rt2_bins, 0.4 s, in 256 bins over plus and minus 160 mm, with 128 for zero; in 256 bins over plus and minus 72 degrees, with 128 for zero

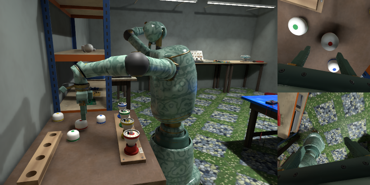R 91 -520 337, 0 1 -100, -68 -73 -1, 110. L 529 357 79, -1 1 -100, 19 -98 -1, 74. Base. Camera 303 1147 411, -4 -96 -27, -100 4 2

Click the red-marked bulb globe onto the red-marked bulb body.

0 128 128 128 128 128 128 0 141 120 119 128 128 128 85 128 128 128
